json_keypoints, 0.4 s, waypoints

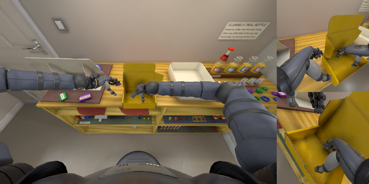R 532 -13 896, 0 0 -100, 90 44 0, 77, tips 15 1 125, 21 93 126, 4 93 126, -13 94 121, -28 94 107. L 538 143 977, -10 -62 -78, -99 15 1, 76, tips 15 -1 124, 21 -93 126, 3 -92 125, -12 -93 122, -28 -95 107. Base. Head 0 52. Camera 127 0 1460, 62 0 -79, 0 -100 0
{"right": {"points": [532.3, -13.2, 1015.6, 488.7, -34.2, 895.5, 575.9, 8.4, 895.7], "thumb": [14.9, 1.0, 124.8], "index": [20.6, 92.8, 125.7], "middle": [4.2, 93.2, 125.8], "ring": [-12.6, 93.7, 121.2], "little": [-27.6, 94.1, 107.1]}, "left": {"points": [550.0, 217.7, 1070.2, 490.3, 150.8, 977.1, 585.6, 136.1, 976.5], "thumb": [15.4, -1.3, 124.2], "index": [21.3, -93.0, 125.5], "middle": [3.5, -92.5, 125.0], "ring": [-12.3, -93.2, 121.9], "little": [-27.9, -94.6, 107.2]}, "base": [0.0, 0.0, 0.000], "head": [0.000, 0.902]}

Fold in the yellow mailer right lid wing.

{"right": {"points": [506.7, -87.3, 1076.6, 465.9, -78.5, 958.3, 533.9, -53.0, 959.1], "thumb": [14.9, 13.7, 124.9], "index": [21.0, 78.2, 125.8], "middle": [4.2, 79.5, 125.7], "ring": [-12.6, 78.6, 121.2], "little": [-27.5, 80.3, 109.2]}, "left": {"points": [493.2, 122.4, 1073.6, 433.4, 106.7, 959.6, 525.6, 73.3, 958.1], "thumb": [15.5, -0.2, 124.2], "index": [21.2, -93.5, 125.5], "middle": [3.6, -93.3, 125.0], "ring": [-12.2, -93.9, 121.8], "little": [-27.8, -95.2, 107.2]}, "base": [-0.1, 0.0, 0.000], "head": [0.002, 0.901]}
